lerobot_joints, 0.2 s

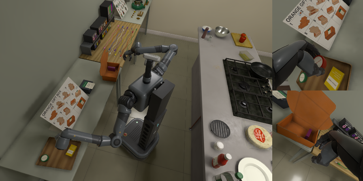R joints 34 106 -36 130 88 -42 21, 521 -299 1037, 0 0 -100, 91 41 0, 36, tips 17 21 123, 26 73 124, 6 73 125, -15 74 121. L joints -28 47 63 100 79 -91 -40, 256 686 981, 1 1 -100, -99 11 0, 46, tips 16 -13 124, 26 -74 125, 6 -76 125, -15 -69 121. Torso joints 659. Base. Camera -364 704 2161, 36 -51 -78, -76 -65 7
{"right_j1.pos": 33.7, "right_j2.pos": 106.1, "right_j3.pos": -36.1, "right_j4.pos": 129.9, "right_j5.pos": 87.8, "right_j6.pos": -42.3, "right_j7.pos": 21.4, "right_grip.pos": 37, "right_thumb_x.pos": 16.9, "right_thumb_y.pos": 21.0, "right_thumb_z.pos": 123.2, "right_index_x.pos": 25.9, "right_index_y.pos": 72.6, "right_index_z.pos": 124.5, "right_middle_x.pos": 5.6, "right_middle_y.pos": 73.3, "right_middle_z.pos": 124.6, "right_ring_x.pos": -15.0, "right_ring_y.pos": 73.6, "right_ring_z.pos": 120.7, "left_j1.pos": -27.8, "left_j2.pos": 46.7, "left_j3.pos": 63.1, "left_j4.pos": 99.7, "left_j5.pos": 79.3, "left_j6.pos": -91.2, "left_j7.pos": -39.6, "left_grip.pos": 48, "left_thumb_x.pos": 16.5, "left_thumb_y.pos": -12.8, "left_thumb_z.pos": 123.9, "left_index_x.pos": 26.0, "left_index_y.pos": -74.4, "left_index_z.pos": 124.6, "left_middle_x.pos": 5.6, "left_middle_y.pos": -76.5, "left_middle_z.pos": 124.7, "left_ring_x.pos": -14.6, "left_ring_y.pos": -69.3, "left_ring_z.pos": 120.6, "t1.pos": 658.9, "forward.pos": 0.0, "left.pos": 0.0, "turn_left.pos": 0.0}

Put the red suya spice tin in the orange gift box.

{"right_j1.pos": 33.6, "right_j2.pos": 106.1, "right_j3.pos": -36.1, "right_j4.pos": 129.9, "right_j5.pos": 87.9, "right_j6.pos": -42.3, "right_j7.pos": 21.4, "right_grip.pos": 37, "right_thumb_x.pos": 16.9, "right_thumb_y.pos": 20.7, "right_thumb_z.pos": 123.2, "right_index_x.pos": 25.5, "right_index_y.pos": 72.7, "right_index_z.pos": 124.4, "right_middle_x.pos": 5.6, "right_middle_y.pos": 73.4, "right_middle_z.pos": 123.9, "right_ring_x.pos": -14.6, "right_ring_y.pos": 73.6, "right_ring_z.pos": 120.6, "left_j1.pos": -26.3, "left_j2.pos": 45.8, "left_j3.pos": 59.1, "left_j4.pos": 109.4, "left_j5.pos": 77.5, "left_j6.pos": -90.6, "left_j7.pos": -29.3, "left_grip.pos": 33, "left_thumb_x.pos": 16.9, "left_thumb_y.pos": -23.5, "left_thumb_z.pos": 123.2, "left_index_x.pos": 25.7, "left_index_y.pos": -69.0, "left_index_z.pos": 123.9, "left_middle_x.pos": 5.6, "left_middle_y.pos": -71.5, "left_middle_z.pos": 124.2, "left_ring_x.pos": -14.8, "left_ring_y.pos": -69.8, "left_ring_z.pos": 120.6, "t1.pos": 659.0, "forward.pos": 0.0, "left.pos": 0.0, "turn_left.pos": 0.0}
